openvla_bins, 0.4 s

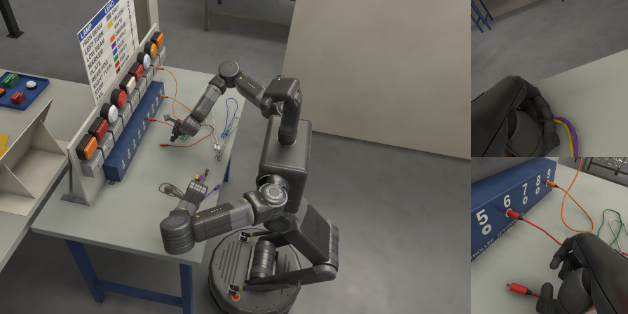R -301 -98 1762, -52 59 62, 2 -72 69, 11, tips 17 28 106, 17 66 107, 6 43 74, -10 40 66, -21 39 59. L -252 315 1463, -41 59 69, 11 -72 68, 0, tips 18 -38 106, 19 -51 108, 7 -45 62, -10 -43 56, -22 -42 51. Base. Camera 1299, 8 -68 -73

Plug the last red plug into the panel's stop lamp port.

130 142 129 131 125 127 30 128 128 128 128 128 128 128 128 128 128 128 128 128 128 128 128 128 128 128 128 128 0 128 128 128 128 128 128 128 128 128 128 128 128 128 128 128 128 128 128
